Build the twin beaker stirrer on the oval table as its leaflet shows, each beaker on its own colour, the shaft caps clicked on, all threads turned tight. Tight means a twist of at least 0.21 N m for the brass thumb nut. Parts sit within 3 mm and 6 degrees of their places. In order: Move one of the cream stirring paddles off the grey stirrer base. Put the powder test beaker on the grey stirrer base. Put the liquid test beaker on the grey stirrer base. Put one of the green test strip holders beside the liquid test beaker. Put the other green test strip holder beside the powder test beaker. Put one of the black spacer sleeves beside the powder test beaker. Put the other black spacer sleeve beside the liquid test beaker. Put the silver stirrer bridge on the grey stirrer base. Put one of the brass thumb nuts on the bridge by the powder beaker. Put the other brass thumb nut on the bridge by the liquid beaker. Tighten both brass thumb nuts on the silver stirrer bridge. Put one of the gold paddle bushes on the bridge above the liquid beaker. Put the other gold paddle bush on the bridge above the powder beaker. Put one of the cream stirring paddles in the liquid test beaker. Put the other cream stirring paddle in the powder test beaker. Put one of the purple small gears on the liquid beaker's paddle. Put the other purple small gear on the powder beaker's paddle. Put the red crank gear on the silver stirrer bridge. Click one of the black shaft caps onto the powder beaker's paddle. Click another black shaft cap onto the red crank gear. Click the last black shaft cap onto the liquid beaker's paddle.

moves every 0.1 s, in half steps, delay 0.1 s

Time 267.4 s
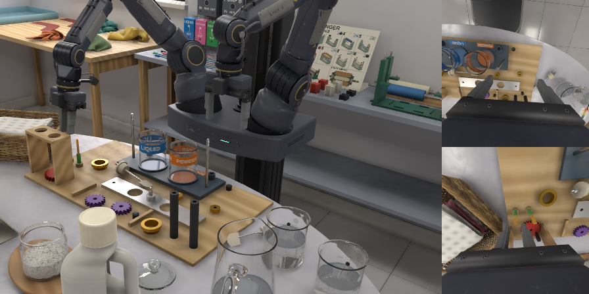C524 R387638571492599489581500441024e416531634 L506606525500600500581500441097e567514562

R502548500
R502548502
R502548502
R502546502
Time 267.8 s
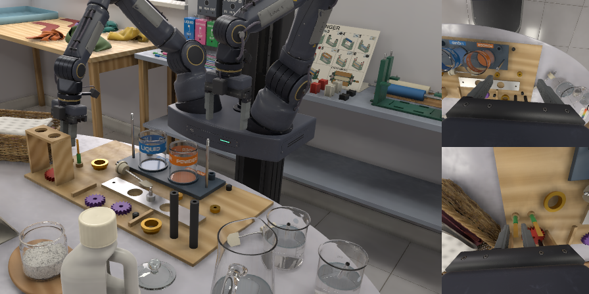C524 R387649571492599489581500441024e413535629 L506606525500600500581500441097e567514562

R500540500
R500524500
hold
hold
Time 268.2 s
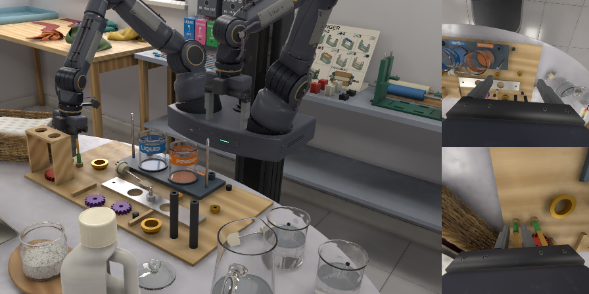C524 R387655571492599489581500441024e411538627 L506606525500600500581500441097e567514562

R502498502498500500475
R502498502
hold
hold
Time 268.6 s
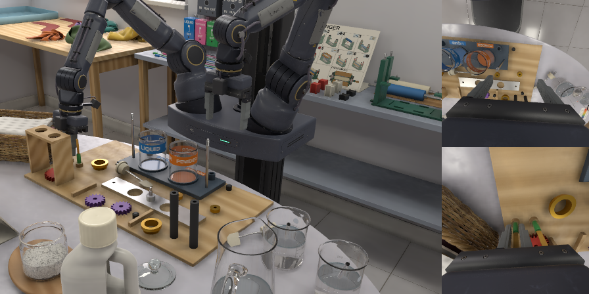C524 R387655571492599488581500441011e411538627 L506606525500600500581500441097e567514562

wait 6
R502498500
hold
hold
hold
R504474506
R513448515
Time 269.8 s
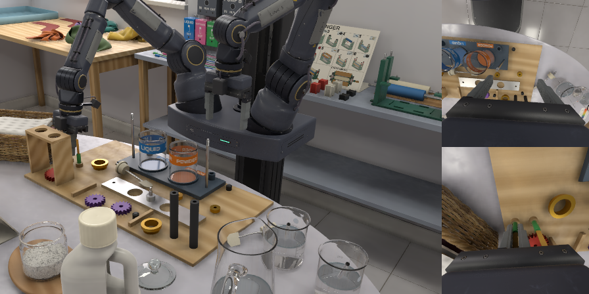C524 R388654571492599488581500441010e412537628 L506606525500600500581500441097e567514562

R533424536
R552420554
R573422563
R586436560
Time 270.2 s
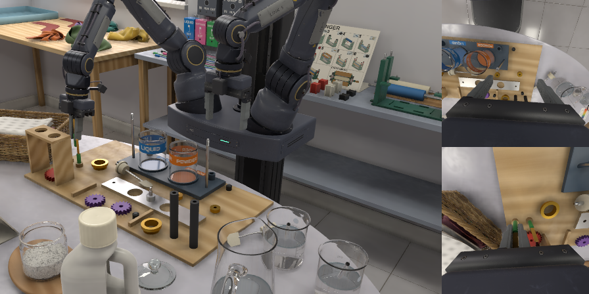C524 R395639579491599488581500441010e422525641 L506606525500600500581500441097e567514562

R606454551502500500500
R619474538
R626498519
R627516503
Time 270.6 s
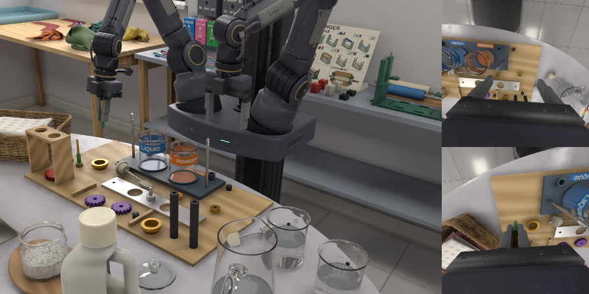C524 R416631589491599488581501441010e435517649 L506606525500600500581500441097e567514562

R623536485
R610546470e490512420
R590546466e492516410
R562536472
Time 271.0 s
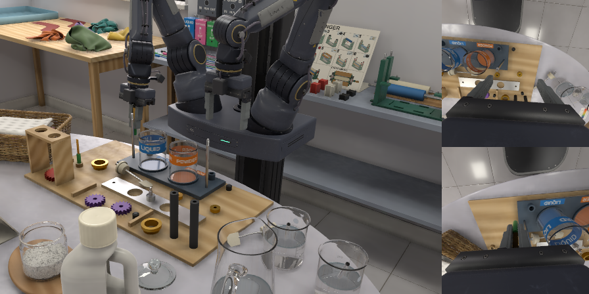C524 R441639585491599489581501441010e435518635 L506606525500600500581500441097e567514562

R533520486
R512506495
R502500500
hold
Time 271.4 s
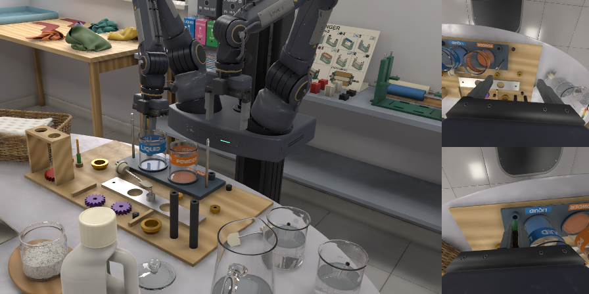C524 R447643582492599489581500441010e436519629 L506606525500600500581500441097e567514562

hold
R502508506
R505516510498500500500
R505516508
R502510504
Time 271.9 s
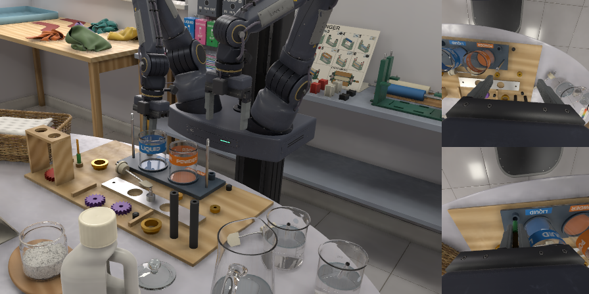C524 R447645583492599488581500441010e436520626 L506606525500600500581500441097e567514562

R500508502
R500510502
R502516502
R502518502
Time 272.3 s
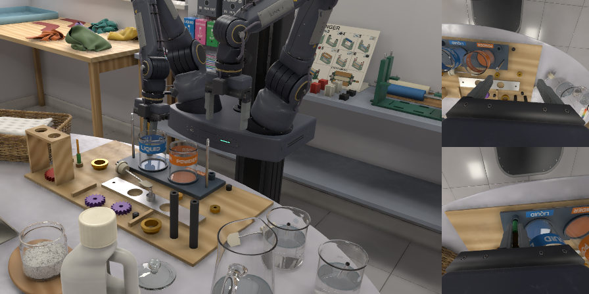C524 R447647583492599488581500441010e436521623 L506606525500600500581500441097e567514562

R502520502
R500518502
hold
R500502502
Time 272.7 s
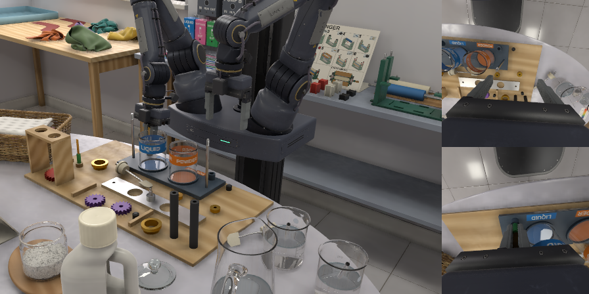C524 R447651583492599488581500441010e437522619 L506606525500600500581500441097e567514562

hold
hold
R500500500500500500510
R500500500500500500508
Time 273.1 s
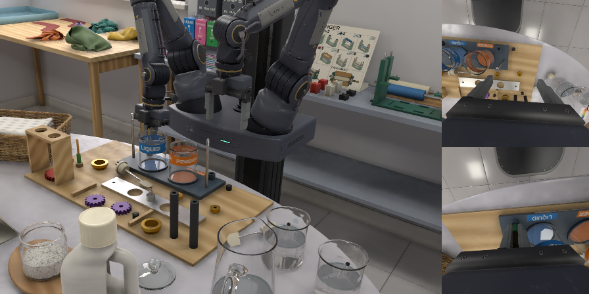C524 R447651583491599488581500441010e437522619 L506606525500600500581500441097e567514562

hold
hold
hold
R502500502
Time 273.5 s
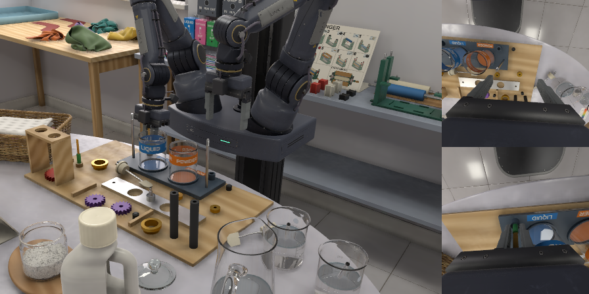C524 R447651583492599488581500441018e437522619 L506606525500600500581500441097e567514562

R502486502 L515498491
R500464502 L540498471
R500444502 L569498451
R502434502 L592498433
